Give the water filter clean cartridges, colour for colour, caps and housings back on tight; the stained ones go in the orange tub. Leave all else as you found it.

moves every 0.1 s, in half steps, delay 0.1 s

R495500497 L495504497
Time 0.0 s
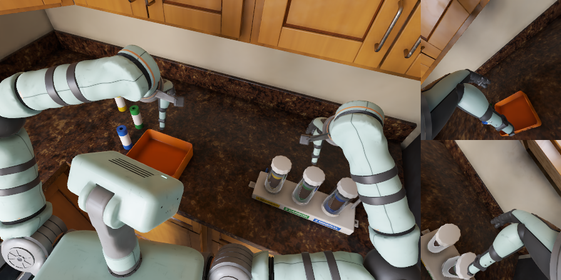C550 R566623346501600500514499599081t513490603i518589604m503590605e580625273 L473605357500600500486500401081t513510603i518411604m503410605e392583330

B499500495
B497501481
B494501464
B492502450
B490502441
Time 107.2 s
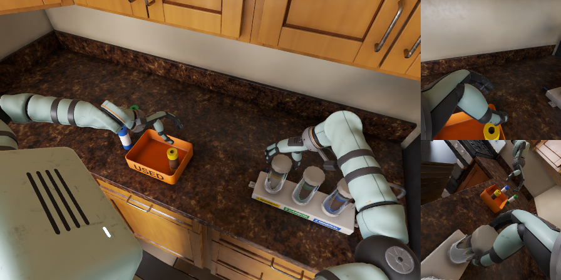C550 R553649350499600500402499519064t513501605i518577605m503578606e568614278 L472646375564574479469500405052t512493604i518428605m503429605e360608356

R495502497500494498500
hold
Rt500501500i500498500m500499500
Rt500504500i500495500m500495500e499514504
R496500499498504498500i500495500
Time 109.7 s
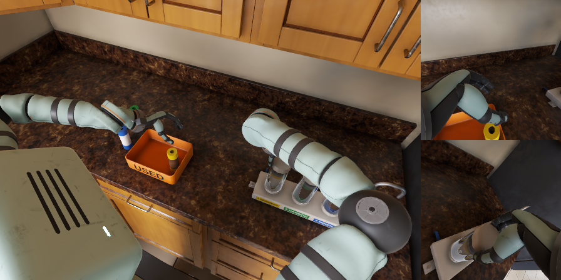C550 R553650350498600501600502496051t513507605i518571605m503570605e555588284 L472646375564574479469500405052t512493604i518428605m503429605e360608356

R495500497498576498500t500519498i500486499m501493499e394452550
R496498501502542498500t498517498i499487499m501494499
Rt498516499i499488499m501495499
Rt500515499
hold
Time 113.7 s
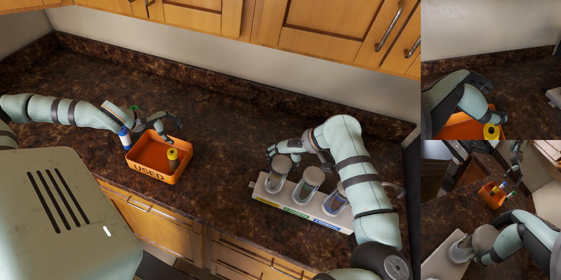C550 R553650350501600499412501548054t512506605i518572606m503572606e572617270 L472646375564574479469500405052t512493604i518428605m503429605e360607356

R496502501500610500500
R496502501500610500500t503526495i499481497m500489498
R494502501500610500500t502525496
R494502501500610500500t502522497i499484498m501491499
R496502499500612498500t502519498i499487499m501493499
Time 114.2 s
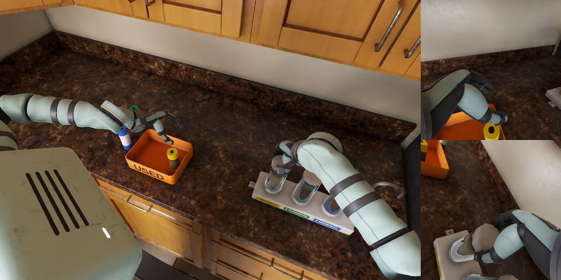C550 R553650350499600499497501600050t512508605i518570605m503571605e575607258 L472646375564574479469500405052t512493604i518428605m503429605e360607355

R496502499500612498500t502516498i499489499m501494499
R496502501500612498500t502514498i499490499
R496502501500612498500t502513499m500494499
R496500499497612496500i499491499e442450573
R496500499497612496500m500495500
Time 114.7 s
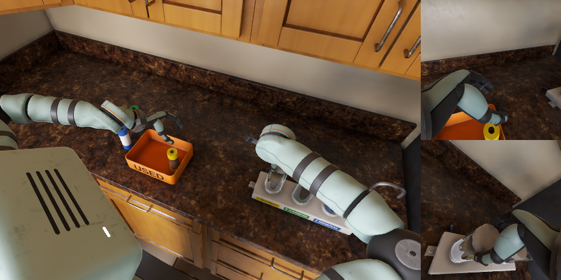C550 R553650350498600501585501552051t512507604i518570605m503571605e567596273 L472646375564574479469500405052t512493604i518428605m503429605e360607356

R496500499498610498500
R493502497496602499500e412452562
R493502497496592499500t502513499e384438562
R496498499500570498500e400456546
R496496501502534498500
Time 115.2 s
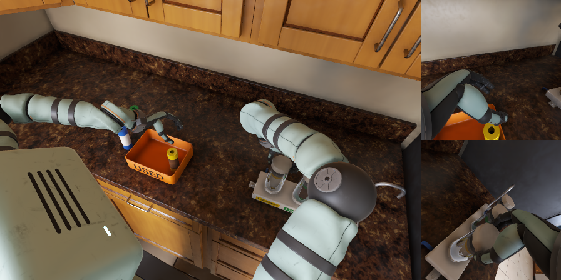C550 R553651350499600499591501458051t514507604i518571605m503571605e541580292 L472646375564574479469500405052t512493604i518428605m503429605e360608356

Rt499512499m501495499
hold
hold
Rt500512500i499492500
hold
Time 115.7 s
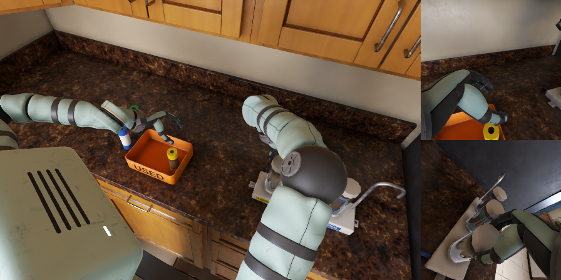C550 R553651350500600500584500445051t513507604i518571605m503571605e534578295 L472646375564574479469500405052t512493604i518428605m503429605e360608356

R496496501t500511500
Rt500515499i499489499
Rt501520498i499486499m501492499
Rt501523496i500484498
hold
Rt500517498i500488499m500494499
R496496499500494498500t500505500i499496500m500498500
R496496499500486500500t500499500i499501500m500501500
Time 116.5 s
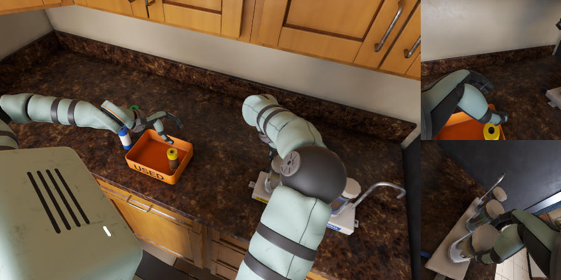C550 R553650350500600500584500446051t512507604i518571605m503571606e534578295 L472646375564574479469500405052t512493604i518428605m503429605e360608356

R496498499500470500500t500498500i499501500
R496498499500450500500t500498500i500502500m500502500
R496500499500424500500t500498500i500502500m500502500
R496502499500402500500t500496500i500504500m500504500
R496502499500392502500t500497500m500504500
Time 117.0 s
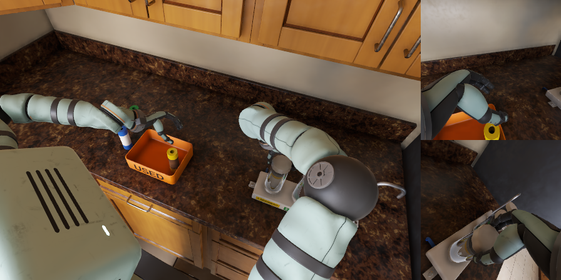C550 R553650350500600500600500492057t513504605i518574606m503574606e541575288 L472646375564574479469500405052t512493604i518428605m503429605e360607356

R496500499500392502500
R495500497502392502500
R495502497500390502500e582552411
R496502499500390500500
R496502499500392502500
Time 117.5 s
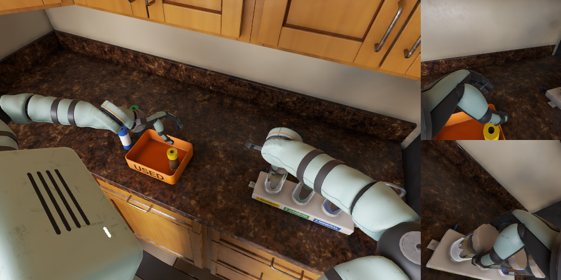C550 R552650350500600499557501582062t513502605i518577606m503577606e563583268 L472646375564574479469500405052t512493604i518428605m503429605e360608356

R498502498500394502500
R500502498502394502500
R500502498501394504500
R498502498501392504500
R494502499501392504500
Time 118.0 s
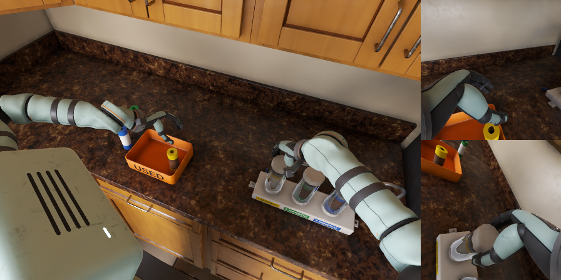C550 R553650349501600499460502592062t513502605i518577606m503577606e573596258 L472646375564574479469500405052t512493604i518428605m503429605e360608356

R494502499500390502500
R494500499500388502500e480572582
R496502499500394502500e467576592
R498506498500432500500
R496506499500476498500
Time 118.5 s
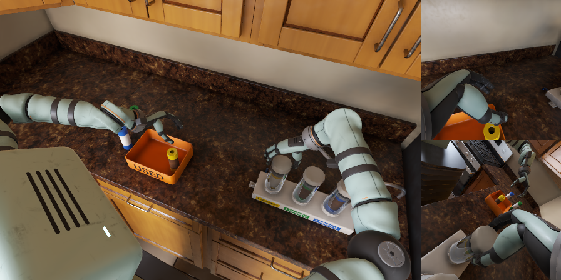C550 R553650350499600500402499517062t513502605i518577606m503577606e569613276 L472646375564574479469500405052t512493604i518428605m503429605e360607356

hold
hold
hold
hold
R496502499
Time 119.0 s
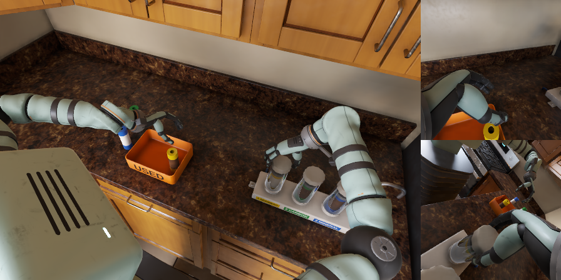C550 R553650349500600500401500513062t513502605i518577606m503577606e568614278 L472646375564574479469500405052t512493604i518428605m503429605e360607356

R496504499
hold
hold
hold
Rt500505500i500496500m500495500e499514504
R497500496500504500500
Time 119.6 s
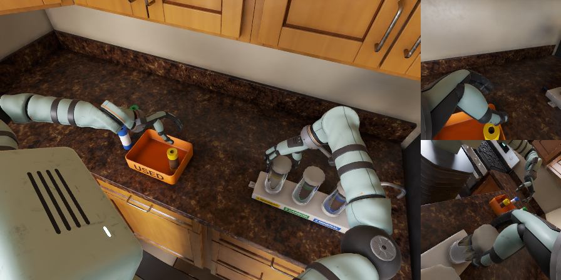C550 R553650350500600500401500513062t513502605i518577606m503577606e568615279 L472646375564574479469500405052t512493604i518428605m503429605e360607356

R497502496500508500500i500496500
R495502497500510500500t500504500i500496500m500496500e505516493
R495500497500524500500t500505500i500498500m500498499
R496502499500544500500t501515499i500492500m501495499
R496502499500572498500t503525497i500486499m501492498
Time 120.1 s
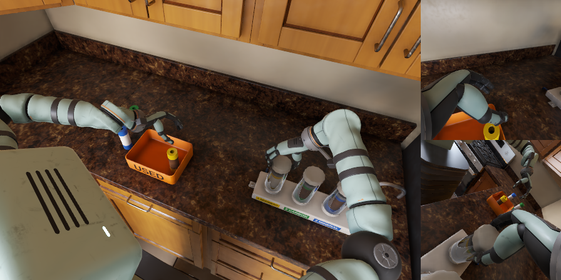C550 R553650349500600500403500524053t512506605i518572605m503572606e570617276 L472646375564574479469500405052t512493604i518428605m503429605e360607356

R496500499500598498500t503526496i500484498
R496502499500608500500t503527495i499483497m500489498
R496502499500610500500t503525496i499483498
R496502499500610500500t503523496i499485498m500490498
R496502501500612498500t502519497i499487499m500492499
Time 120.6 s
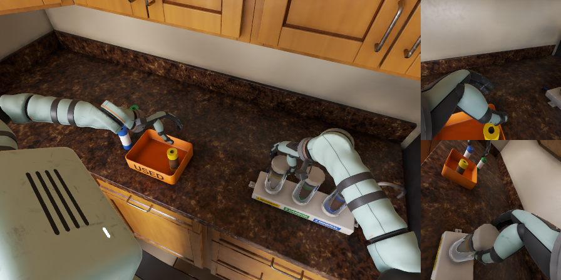C550 R553650349500600499456501590050t512509605i518571605m503572605e576612259 L472646375564574479469500405052t512493604i518428605m503429605e360607355

R496502499500612498500t502515498i499490499m500493499
R496502499500612500500t502512499i499492500m500495500
R498502500500612498500t502509500i499493500
R498502500500612498500t501507500i499494500m500496500
R498502498500612498500i499493500m500495500e454452570
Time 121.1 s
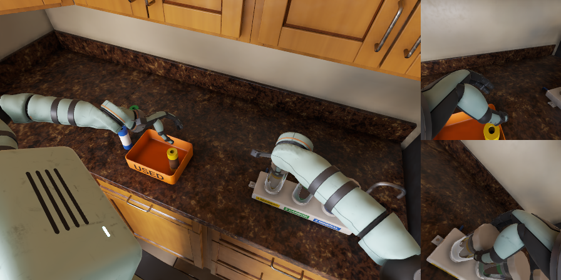C550 R553651350499600500556501583051t513508605i518572605m503572605e572602265 L472646375564574479469500405052t512493604i518428605m503429605e360607356

R498502498497610496500t500514499i499490500m500494500
R498500498497610496500t501521497i499486499m501492499
R498500498498610498500t501523497i499485499m501491499e428460570
R495504497496602499500e411448564
R495504495496592499500t500521497i499487499m500492499e384438562
